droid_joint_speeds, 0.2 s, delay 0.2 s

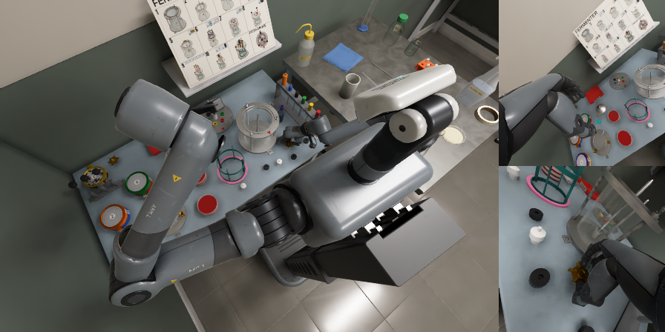R joints 21 66 -78 112 2 -24 55, 412 -154 9, 1 1 -100, 75 66 1, 17, tips 17 23 108, 26 69 109, 6 44 71, -13 41 63. L joints 16 86 52 138 110 -114 54, 332 299 606, 0 0 -100, -100 0 0, 59, tips 17 -9 124, 27 -84 125, 6 -85 125, -16 -86 121. Torso joints 782. Base. Camera 9 293 1043, 35 -19 -92, -51 -86 -2

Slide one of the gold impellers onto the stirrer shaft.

[0.40, 0.71, -0.09, 0.59, 0.56, 0.07, -0.17, 0.98, 0.000, 0.000, 0.000, 0.000, 0.000, 0.000, 0.000, 0.000, 0.000, 0.000, 0.000, 0.000, 0.00, 0.00, 0.00, 0.00, -0.01, 0.00, 0.00, 0.38, 0.000, 0.000, 0.000, 0.000, 0.000, 0.000, 0.000, 0.000, 0.000, 0.000, 0.000, 0.000, 0.000, 0.000, 0.000, 0.00]
